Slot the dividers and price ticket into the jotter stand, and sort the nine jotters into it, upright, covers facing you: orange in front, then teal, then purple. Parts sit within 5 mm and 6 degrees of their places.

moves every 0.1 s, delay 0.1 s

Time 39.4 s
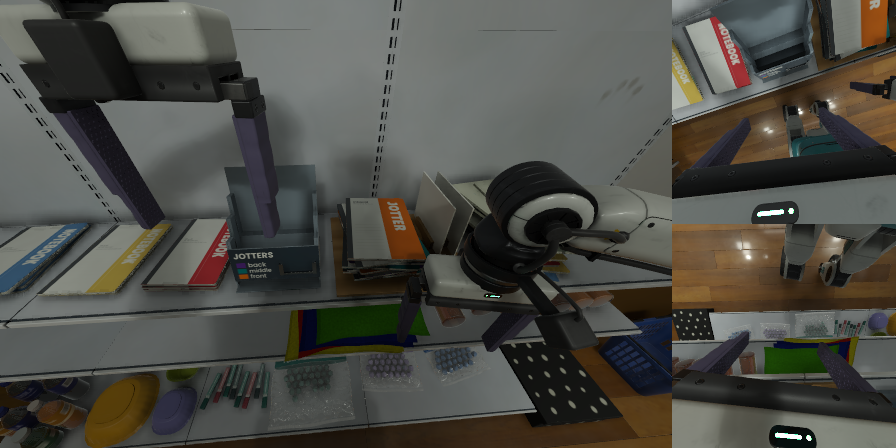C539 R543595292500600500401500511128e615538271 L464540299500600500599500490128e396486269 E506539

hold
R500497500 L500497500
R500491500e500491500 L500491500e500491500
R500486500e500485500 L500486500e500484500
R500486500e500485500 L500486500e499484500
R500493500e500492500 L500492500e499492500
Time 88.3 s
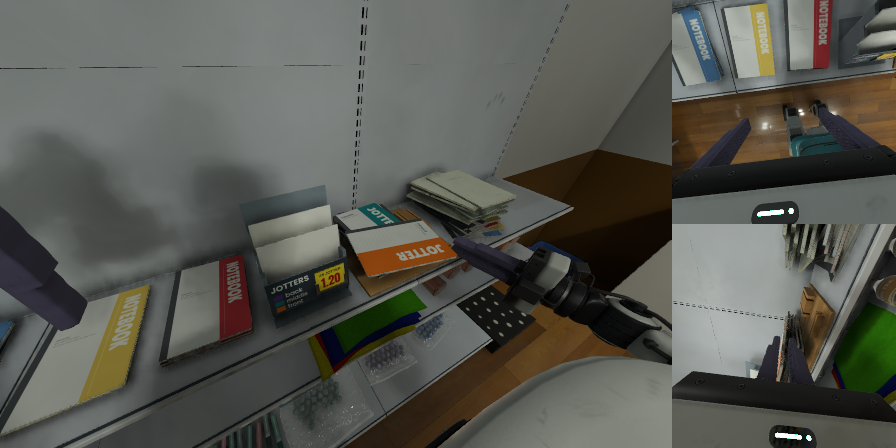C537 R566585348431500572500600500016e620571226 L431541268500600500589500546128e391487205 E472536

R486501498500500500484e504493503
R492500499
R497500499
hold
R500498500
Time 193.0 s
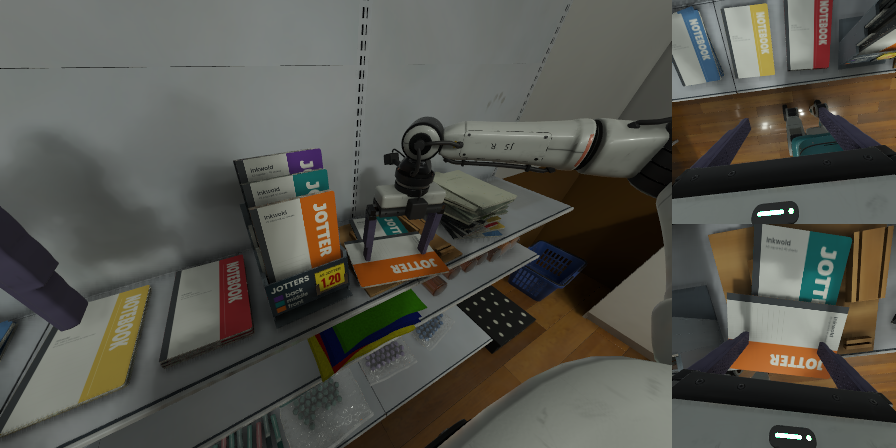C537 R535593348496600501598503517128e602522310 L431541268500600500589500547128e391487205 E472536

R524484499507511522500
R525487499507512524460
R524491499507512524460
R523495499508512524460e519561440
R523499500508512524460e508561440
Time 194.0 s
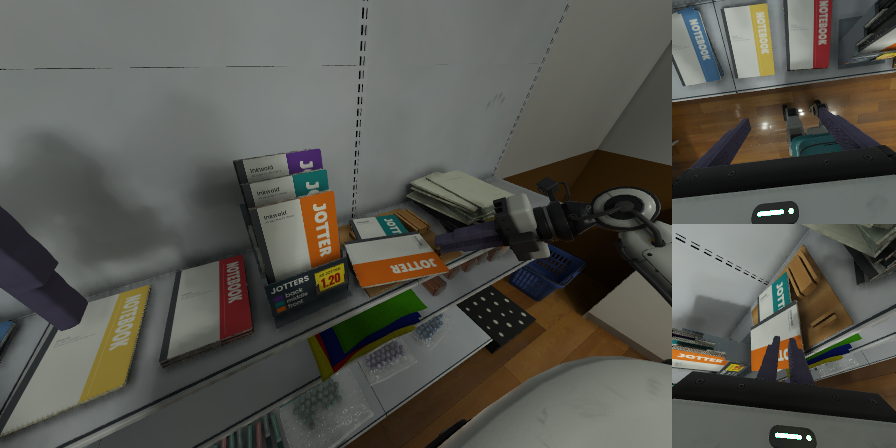C537 R559586347431558543561579492016e622578251 L431541268500600500589500546128e391487205 E472536

R514510497507512523500e490501450
R510511496507511523500e503477457
R508512496507511522500e509467469
R508514497506511520500e507474482
R506513498505509516500e503487492
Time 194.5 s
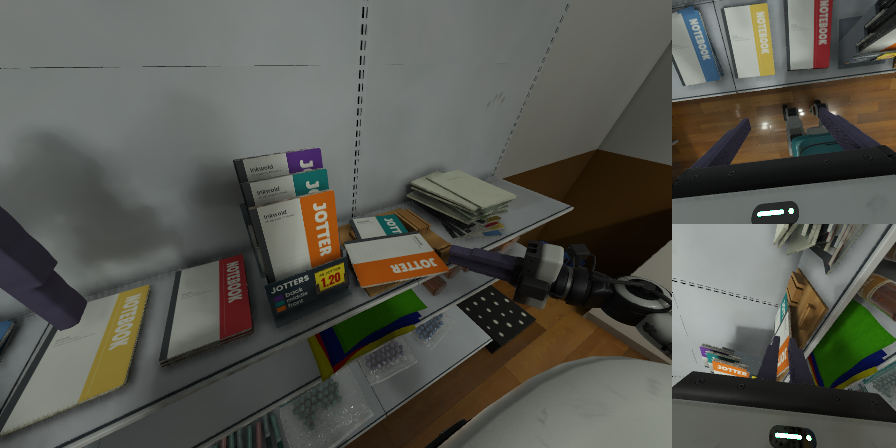C537 R566592345425517564519598495016e619574227 L431541268500600500589500547128e391487205 E472536

R503509499504507512500e501496497
R501504499502504507500e500499499
R500501499501501502500
hold
hold
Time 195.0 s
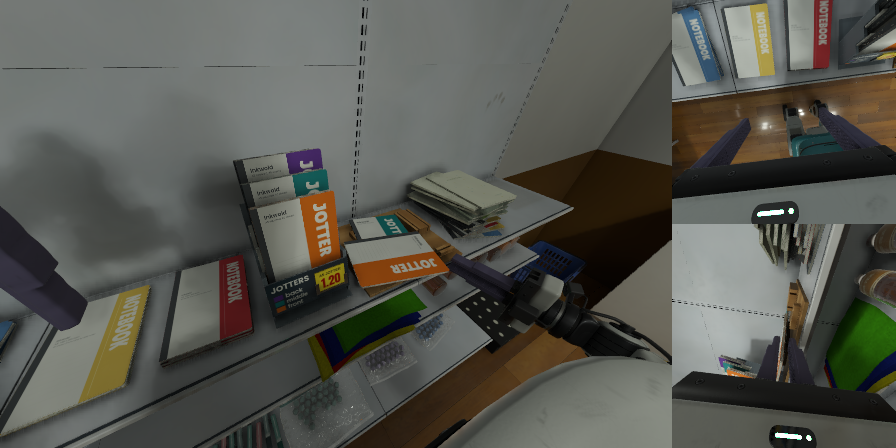C537 R568596344431500573500600500016e620571225 L431541268500600500589500546128e391487205 E472536

hold
hold
R499499501
hold
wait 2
R493500500e502498502
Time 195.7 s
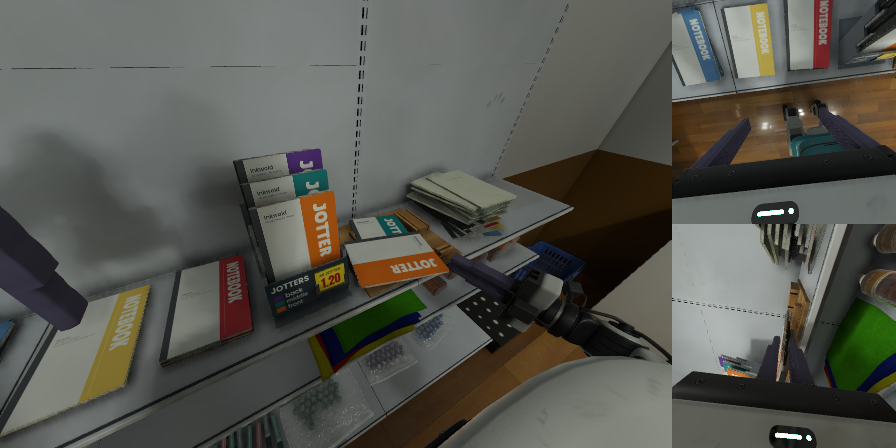C537 R567596345431500572500600500016e620571225 L431541268500600500589500547128e391487205 E472536

R487500500e504495504
R485500500e505494505
R486500500500500500484e504495505
R491500499e502497503
hold
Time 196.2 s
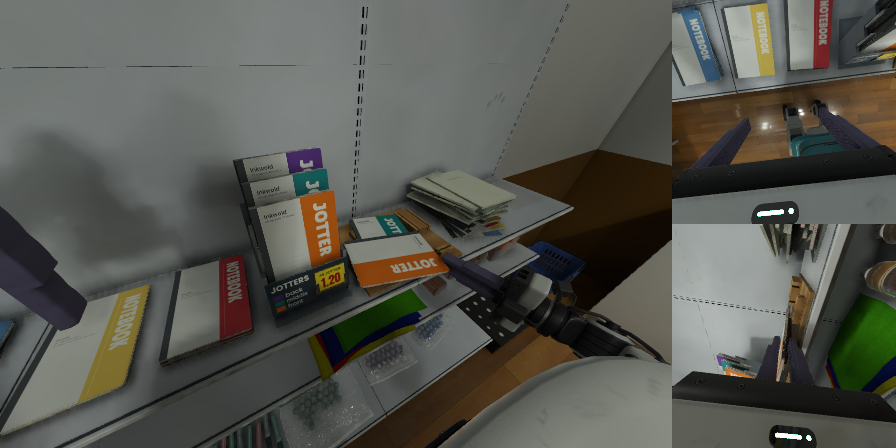C537 R561596345431500572500600500016e622569227 L431541268500600500589500547128e391487205 E472536

R500500500
hold
hold
R500498500
R500490500e504491501
R500480499501499500500e508481502
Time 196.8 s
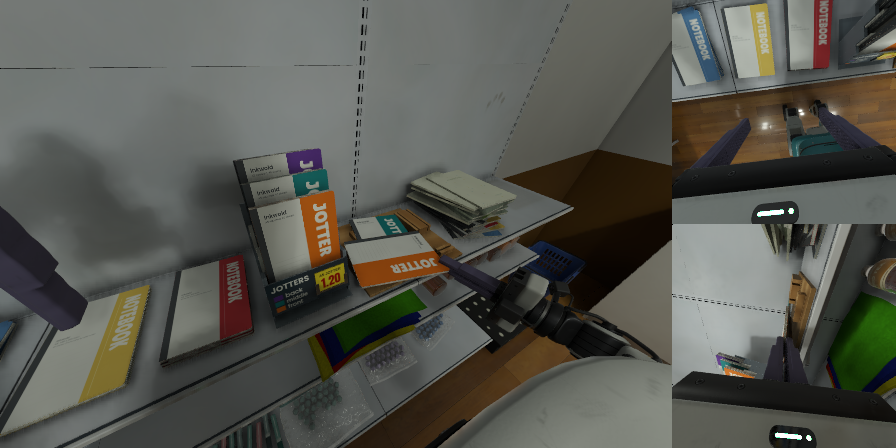C537 R561596345431500572500600500005e622569227 L431541268500600500589500547128e391487205 E472536

R503471497504495499500e512472506
R506463495508491498500e511473509
R508458492514486497500
R508456490518482495500
R503458490520480494500
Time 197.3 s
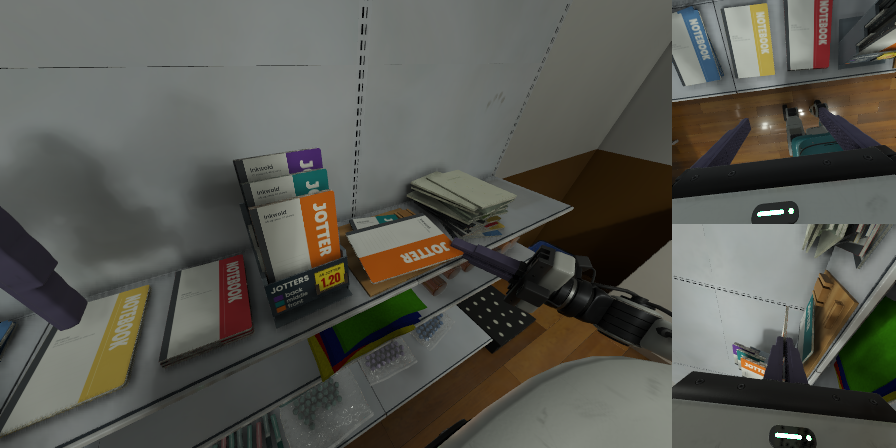C537 R563579342422496562504599512005e627555231 L431541268500600500589500547128e391487205 E472536

R495460491521480494500
R485462493521480494500
R477464495521481494500
R468467497521481494500
R462469497520482493500
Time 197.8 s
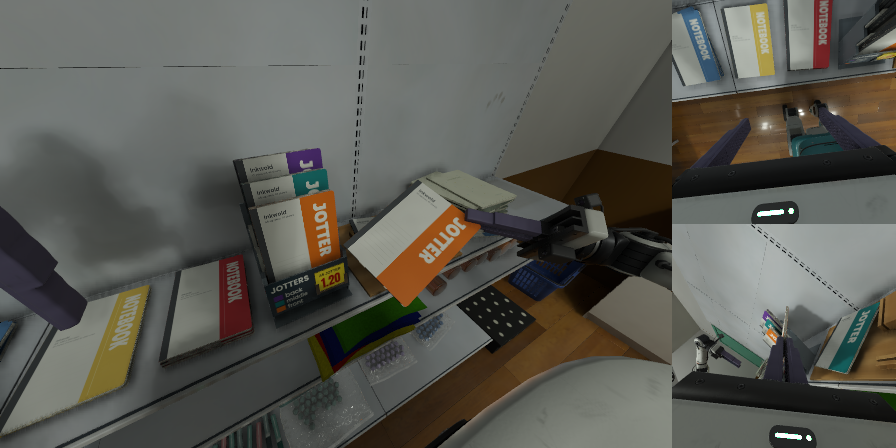C537 R558558338404491525505586550005e631552247 L431541268500600500589500547128e391487205 E472536

R458471498520482492500
R455472498521482492500
R453472499520482493500
R453472499520482493500
R453473499519483492500
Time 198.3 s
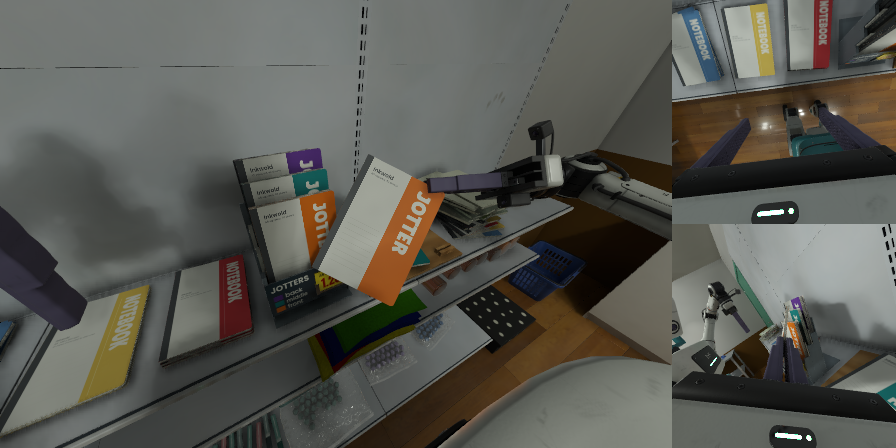C537 R535542337401504488493560579005e628546275 L431541268500600500589500547128e391487205 E472536

R453474499519483492500
R453474499519483493500
R453475499518484493500e461466545
R454476499517485493500
R456478500516485493500
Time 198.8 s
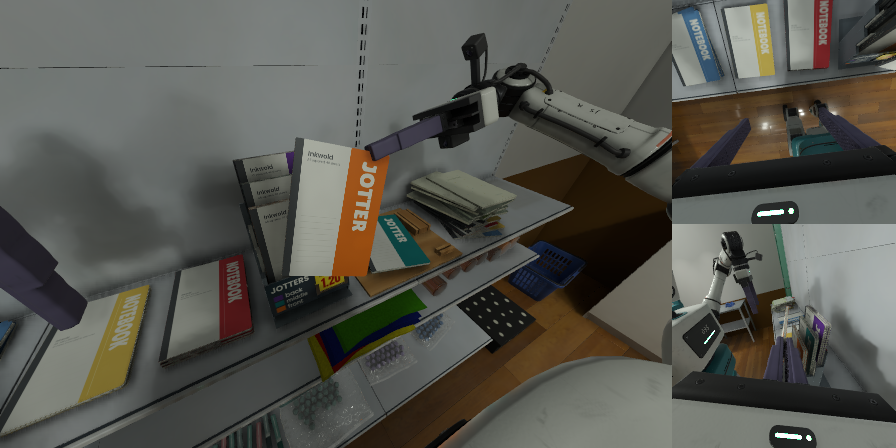C537 R509528336412529461471532590005e611530304 L431541268500600500589500547128e391487205 E472536

R463485502512488495500
R472492505508493497500
R484500508503497498500
R491505510499499499500
R496505508
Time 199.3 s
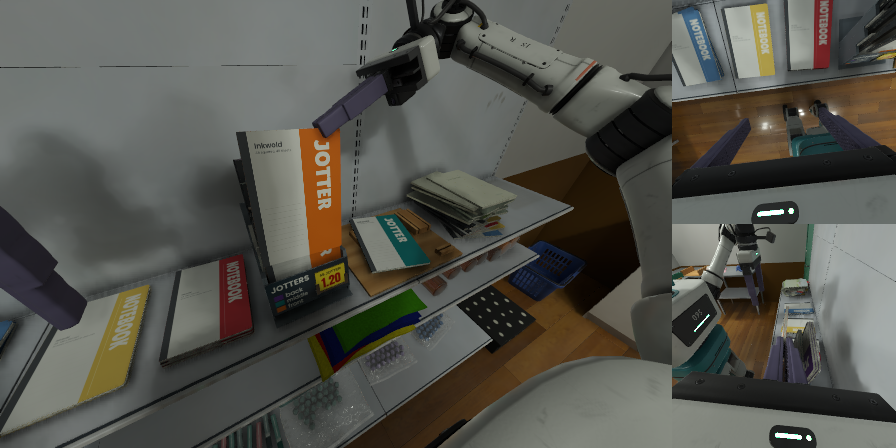C537 R492521338425546453456518588005e589517318 L431541268500600500589500547128e392487205 E472536

R499502503499500500500
hold
hold
hold
hold
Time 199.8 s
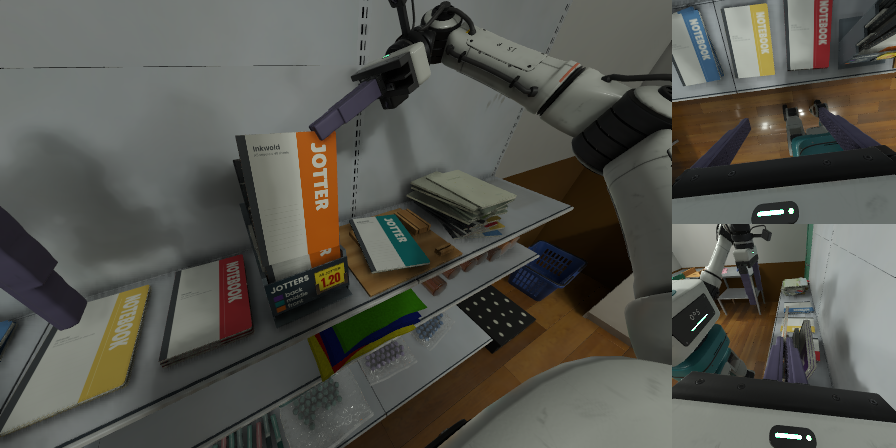C537 R491522340425546452456519588005e587518319 L431541268500600500589500547128e391487205 E472536

R500504501
R499509501
R500511501
R501510500
R503506501
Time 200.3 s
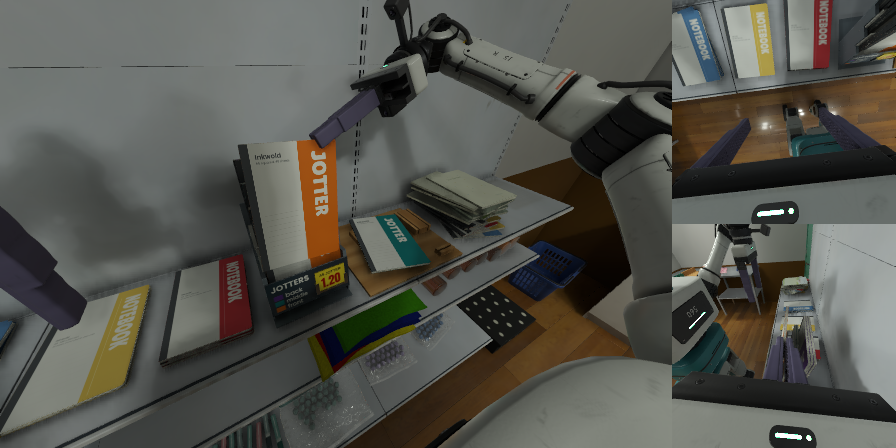C537 R491526340425545452456520588005e588519319 L431541268500600500589500547128e391487205 E472536

R504502502
R501501500501500498500
R496502497502500497500
R494505495502499496500e496493500
R494508495502499497500e497494500
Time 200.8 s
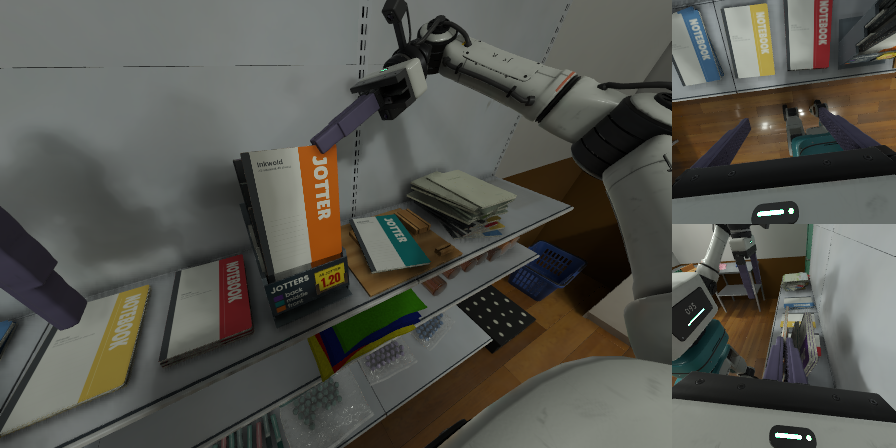C537 R491528340426548453456520588005e588519319 L431541268500600500589500547128e391487205 E472536

R497515495501500498500
R500521495
R503526495
R503528495
R502522496
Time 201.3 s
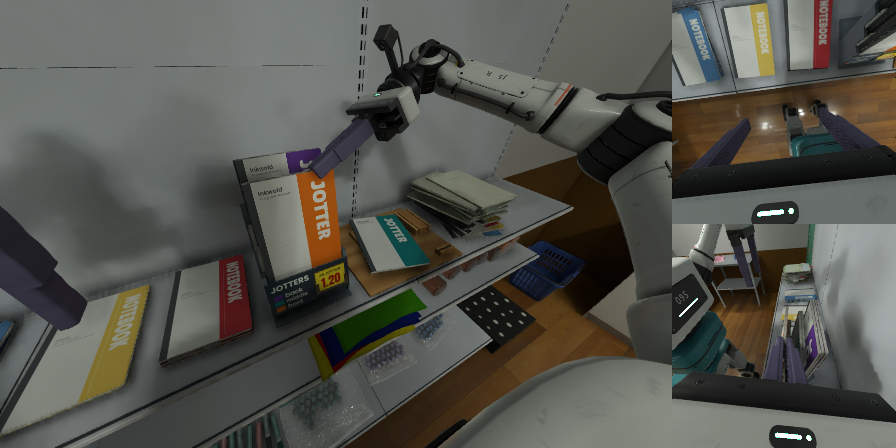C537 R490539337428551453457520588005e591521318 L431541268500600500589500546128e391487205 E472536

R501514497
R501507498
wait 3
R500501500500500500510
R500501500500500500508
hold
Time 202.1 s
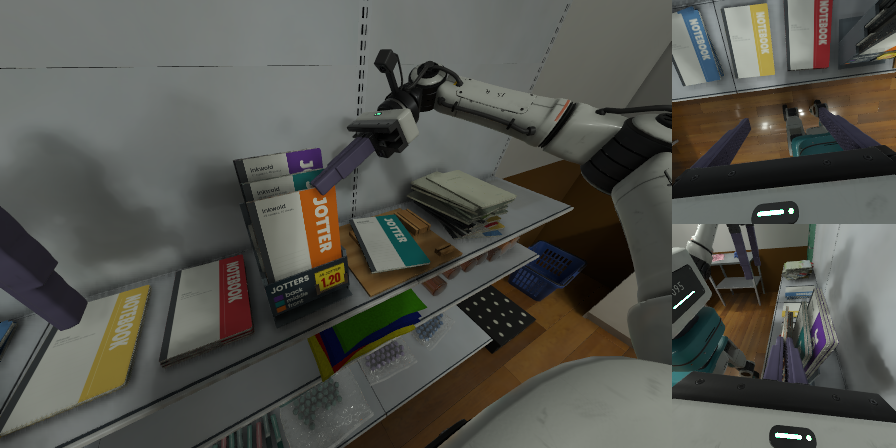C537 R490544336428551453456519588005e593524317 L431541268500600500589500547128e391487205 E472536

hold
hold
hold
R502497502
R504489504
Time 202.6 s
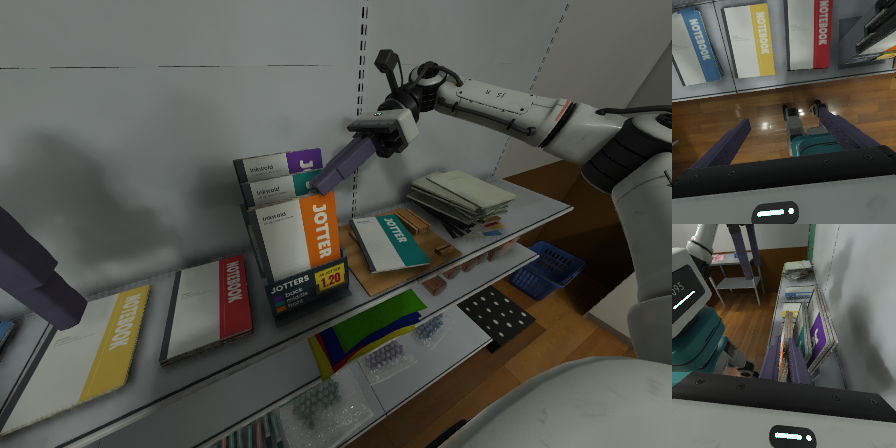C537 R491544336428551453456519588013e593524317 L431541268500600500589500547128e391487205 E472536

R513485503502500496500
R526489501506501490500
R536502503510502484540e511486489
R541519508512503479540e510487489
R540533516512504477540e506492493
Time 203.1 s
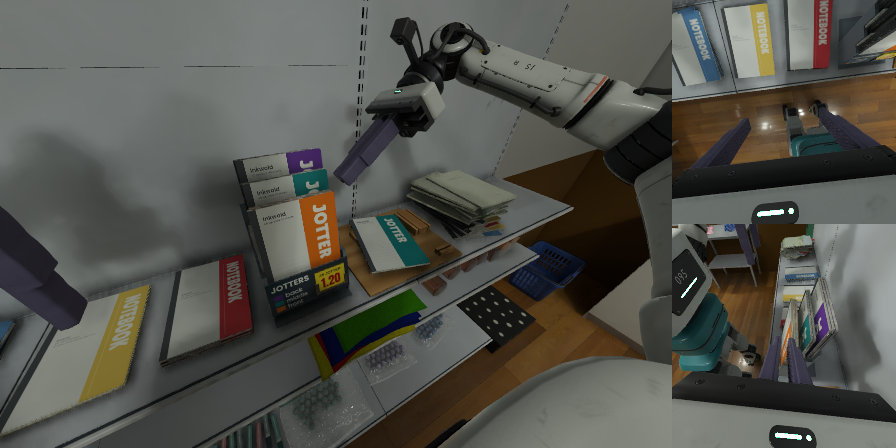C537 R503542338437567461462517591013e596520315 L431541268500600500589500546128e391487205 E472536

R533542523511503478540e501497498
R528547527511503480540e497498502
R525549528511503480540
R524548528511503480540
R524548528511502481534
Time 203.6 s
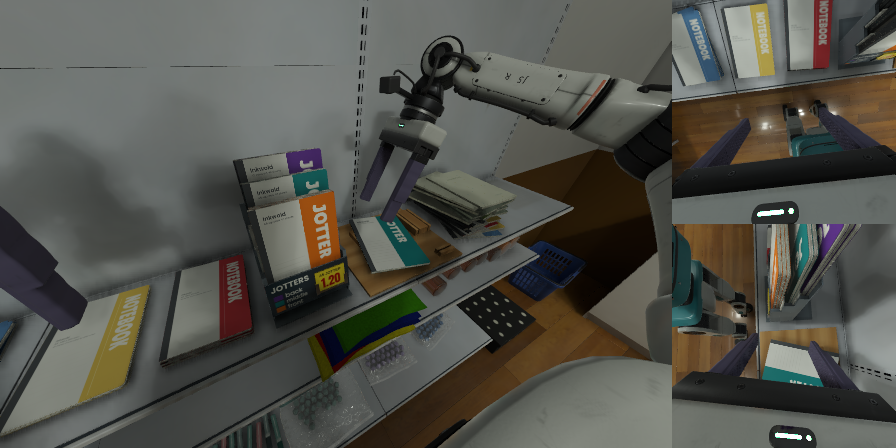C537 R520565351467593481474510596105e597518313 L431541268500600500589500547128e391487205 E472536

R523546527510502482500
R521544526510503483500
R516537522508502486500e489499506
R511527515506501490500
R506514510504501494500
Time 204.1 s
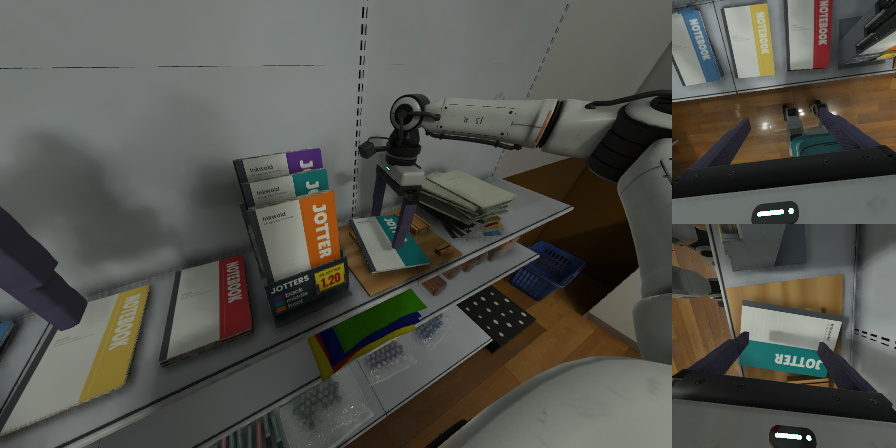C537 R531588364496600497479502598128e591519317 L431541268500600500589500547128e391487205 E472536

R503506504
hold
R500500499
hold
R500503500
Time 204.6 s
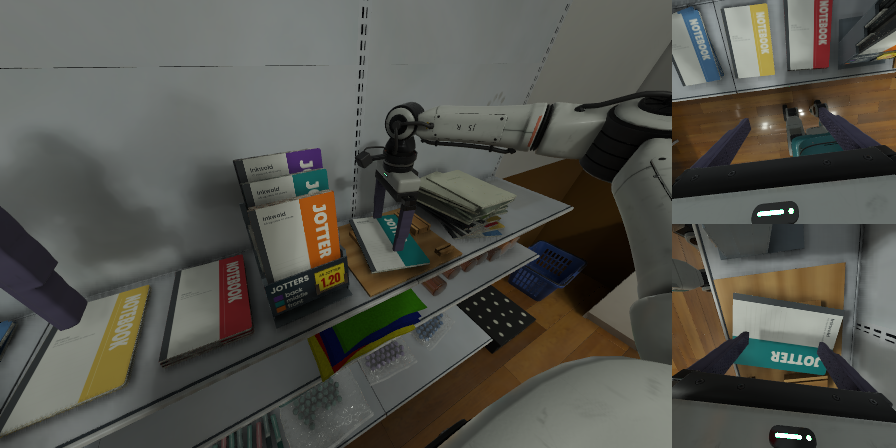C537 R532591366500600500480500598128e590519318 L431541268500600500589500547128e391487205 E472536

R501508502
R501512502500501500500
R501512501
R500510500
R500508500
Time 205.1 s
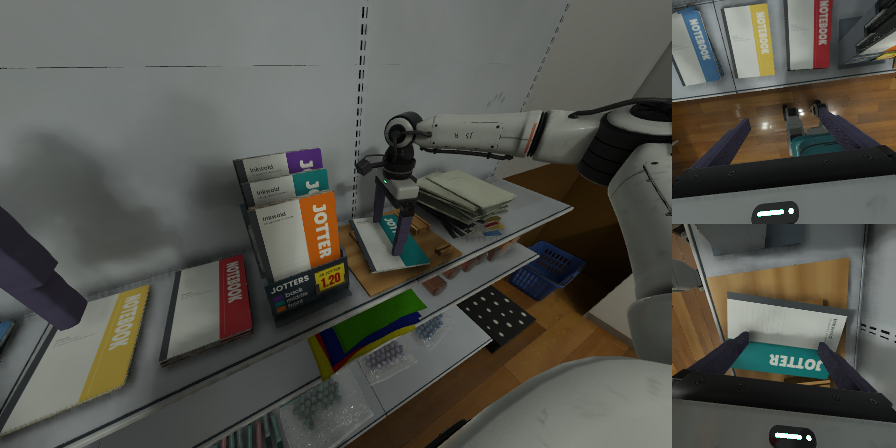C537 R532596366500600500481500598128e590521318 L431541268500600500589500547128e391487205 E472536

R499506496500503500500
R498504487500507500500
R497504477500512500500
R498504469500517500500
R499504469500518500500
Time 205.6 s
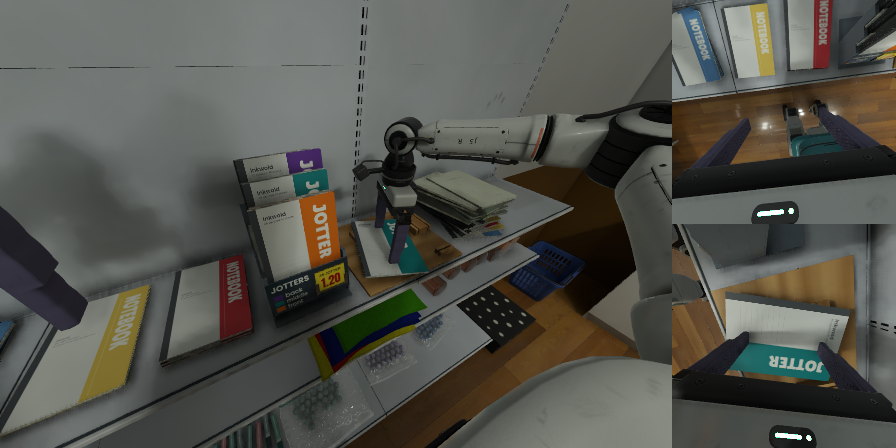C537 R531597360500600500494500600128e592521317 L431541268500600500589500547128e391487205 E472536

R500504475500515500500
R500504483499510500500
R500504491
hold
hold
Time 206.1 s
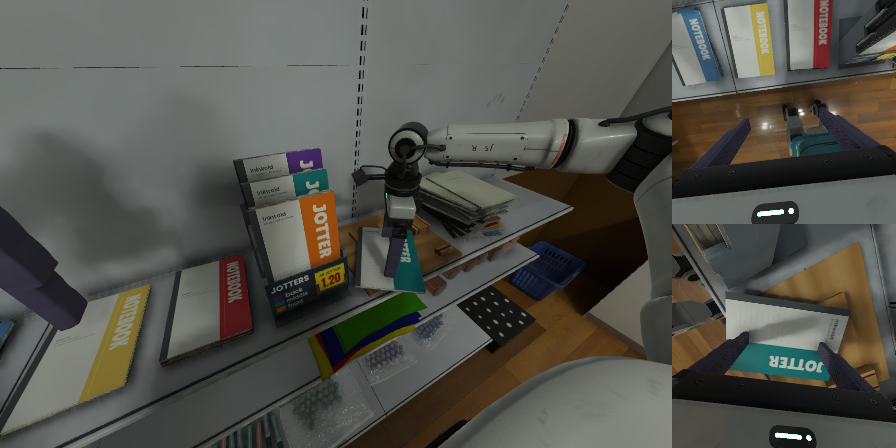C537 R531597351500600501513500599128e596522315 L431541268500600500589500547128e391487205 E472536

R503504497499505500500
R505504496499511500500
R506504499500518499500e502498498
R505504502500524499500e500497499
R502504504500528500500e498499501
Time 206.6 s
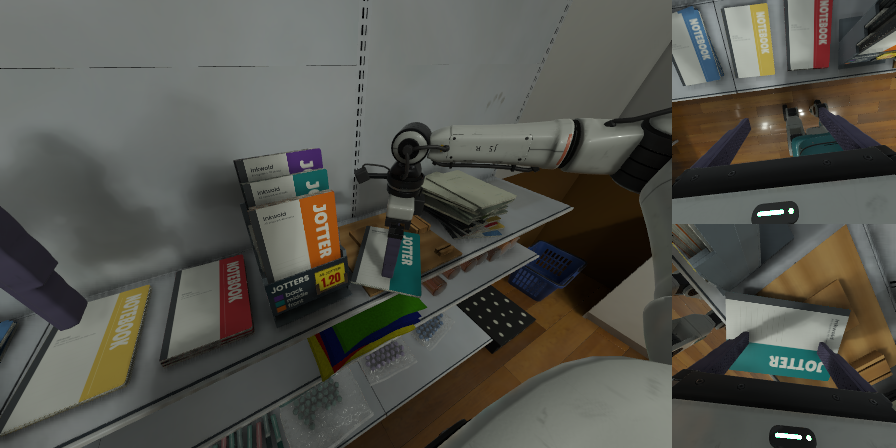C536 R532597351500600501532500595128e597522314 L431541268500600500589500547128e391487205 E472536

R499504504499529500500e496498502
R497504502499529500500
R496504499500530500500
R498504497500530500500
R500504496500529500500e501505501
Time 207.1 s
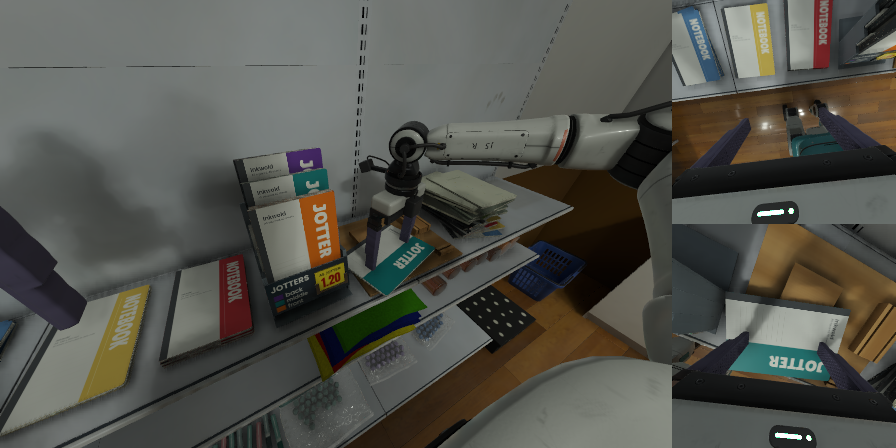C537 R531597352500600500577500564128e596520315 L431541268500600500589500547128e391487205 E472536

R502504496499528500500e503507500
R503504496499527500500
R503504496500521500500
R502504497500514500500
hold
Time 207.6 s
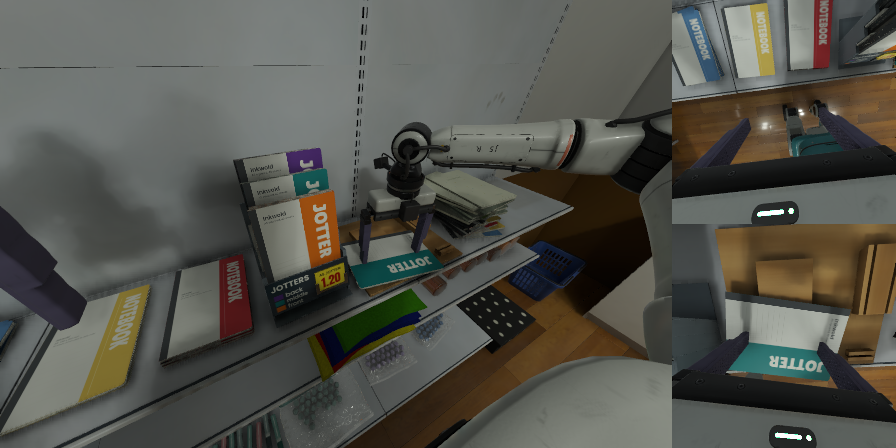C536 R532597350500600501597500525128e598522314 L431541268500600500589500547128e391487205 E472536

hold
R500504500499501500500
hold
R501503500500501500460
R502496500500501502460
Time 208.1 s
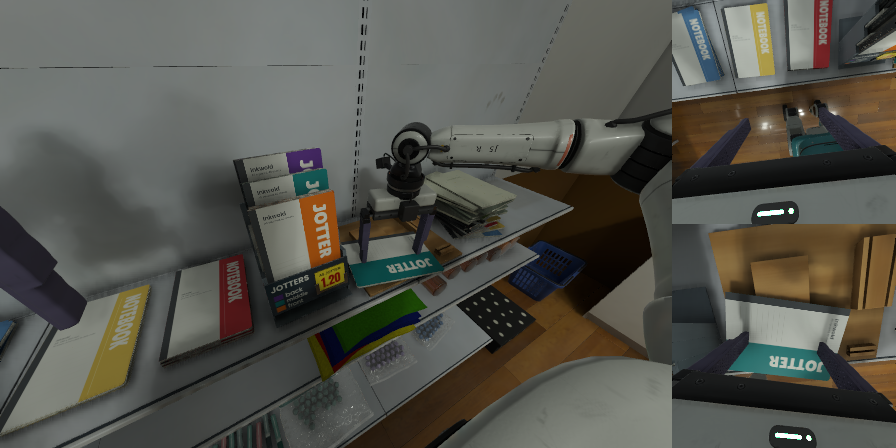C536 R532597350500600500598500521128e598522314 L431541268500600500589500547128e391487205 E472536

R506488499501503505460
R513482498504507512460
R520482497506510518460
R523484497507511522460
R523487497507512524464
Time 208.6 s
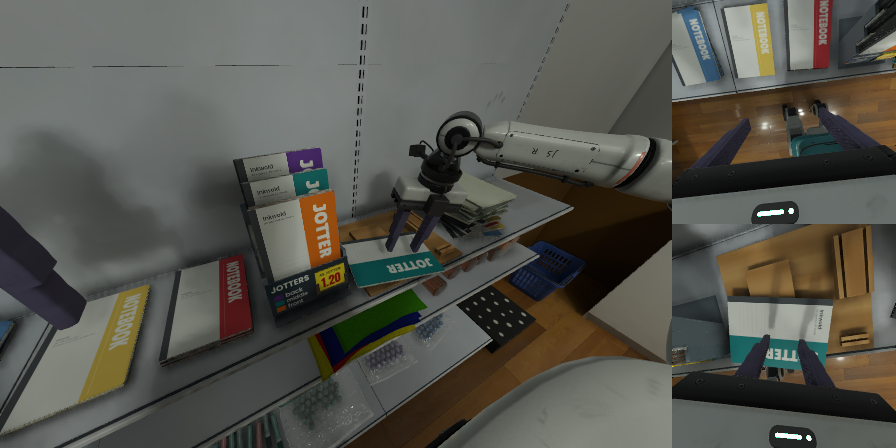C537 R539589349479597508597520510042e611529304 L431541268500600500589500547128e391487205 E472536

R523491497507513525500
R523495497507513525500
R523500496507512524500e511558436
R523502497508512524500e500557435
R522504497508512525500e490554436
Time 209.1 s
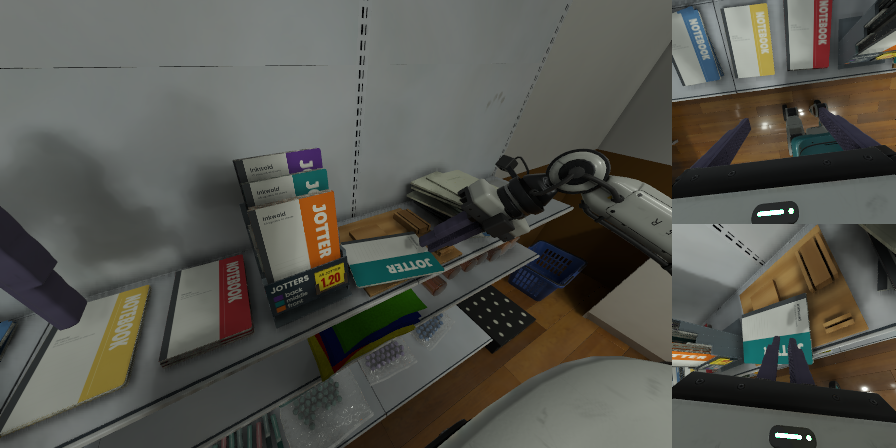C537 R551586347442576530579562495016e627559270 L431541268500600500589500546128e391487205 E472536

R523505496507513525500
R521507496507512525500e480533442
R518508497507512524500e482518447
R515510497507512523500e489501453
R511511498507511523500e501480462
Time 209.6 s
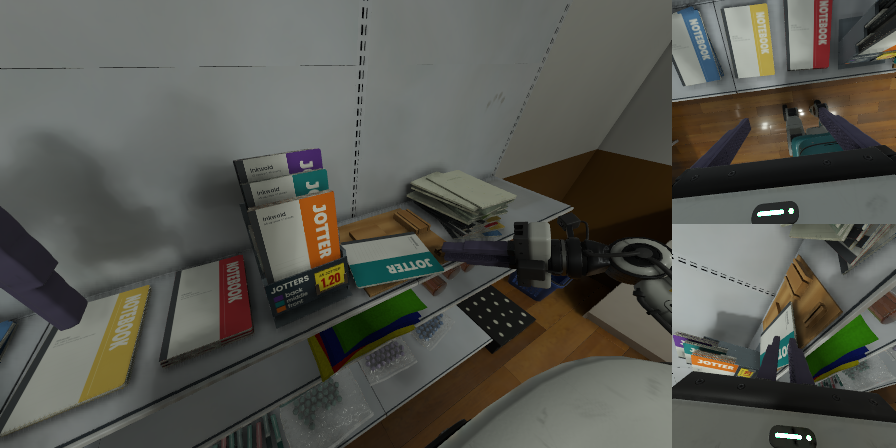C537 R562589345425537555540591492016e619580238 L431541268500600500589500547128e391487205 E472536

R508513499507511523500e507471474
R507515499506511521500e505480486
R505514500505510516500e501493494
R503509500504507511500e499500498
R501504500502503506500e500500500
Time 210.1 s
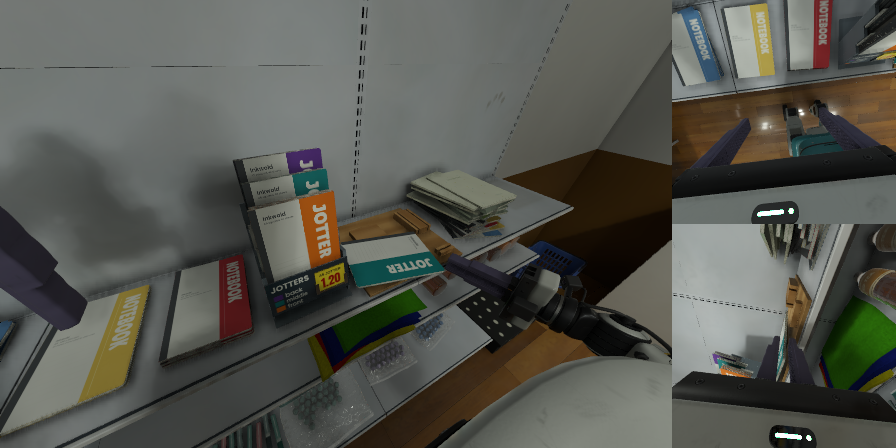C537 R566597344430503571504600499016e620572225 L431541268500600500589500546128e391487205 E472536

hold
hold
R500500500500500500500
hold
R495500499e502497501
R488499499e504495503
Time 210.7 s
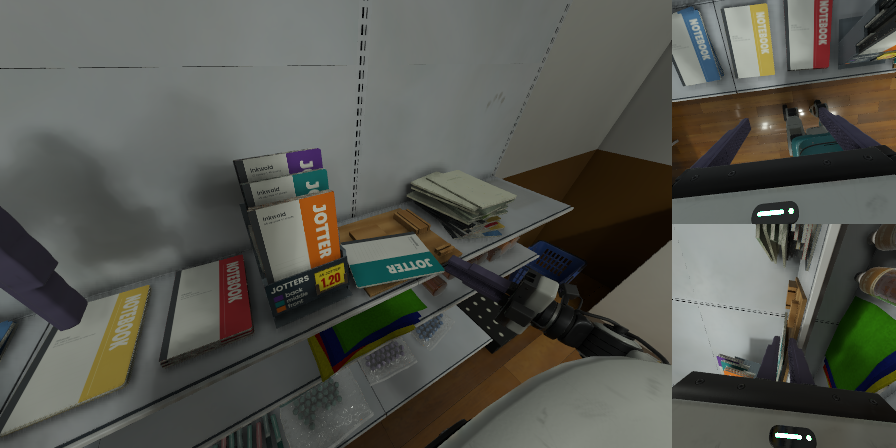C537 R566597344431500572500600500016e620572225 L431541268500600500589500547128e391487205 E472536

R485500499e504495504
R485500499500500500484e503496504
R490500499e502497503
hold
hold
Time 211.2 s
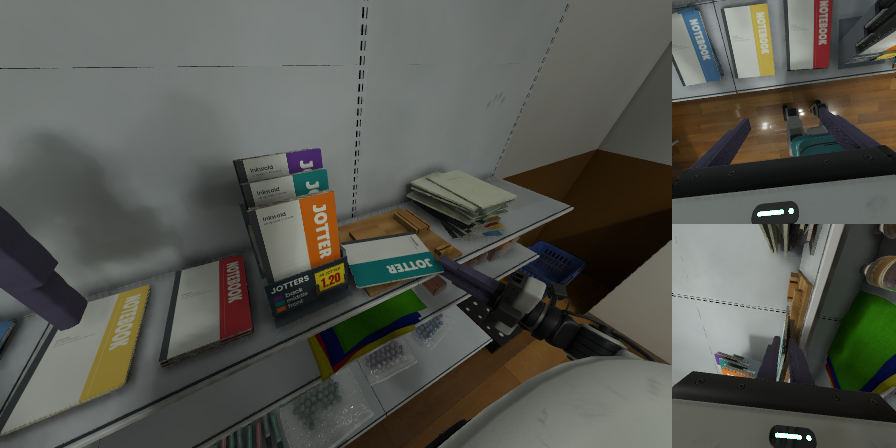C537 R560597344431500572500600500015e621570227 L431541268500600500589500546128e391487205 E472536

R500499500
R500491500
R500479500e508481502
R504467497504495499500e515466507
R509458493509490497500e516459512
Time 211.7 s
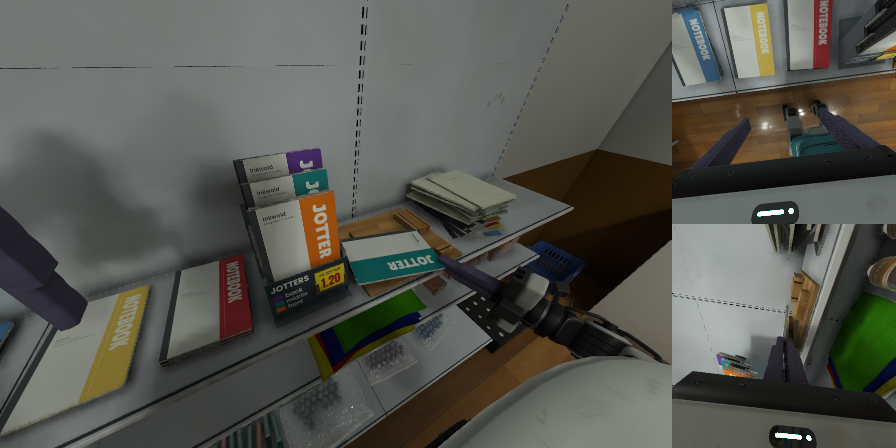C537 R560593344431501573500600500005e623566227 L431541268500600500589500547128e391487205 E472536

R512450492515485495500e513464515
R511444490519480494500e509477518
R505443490521479493500e507486523
R496444492522479493500e506494527
R484445495523479493500
